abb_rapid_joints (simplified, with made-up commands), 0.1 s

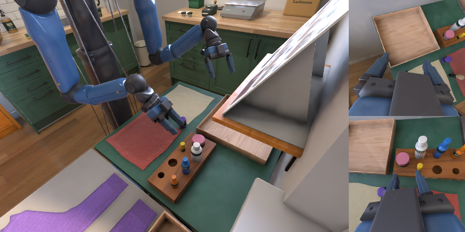R joints -23 -15 125 -8 -66 10, 464 -87 106, 68 14 -72, 22 -98 2, 46. L joints 20 -3 131 30 -98 -38, 480 245 184, 56 -32 -76, -50 -87 0, 94. Torso joints 690. Base. Camera 781 -453 608, -49 55 -68, 79 61 -7
T_ROB_R: MoveAbsJ [-22.7,-15.4,125.0,-8.3,-66.2,10.0], v10, fine, tool0;
T_ROB_R: g_MoveTo 46.0;
T_ROB_L: MoveAbsJ [20.1,-2.8,130.5,29.9,-98.0,-38.0], v10, fine, tool0;
T_ROB_L: g_MoveTo 94.0;
Set_torso [689.7];
Set_base [0.0,0.0,0.0];

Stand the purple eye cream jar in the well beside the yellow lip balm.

T_ROB_R: MoveAbsJ [-26.3,-10.6,125.6,-7.5,-80.1,10.2], v200, fine, tool0;
T_ROB_R: g_MoveTo 51.0;
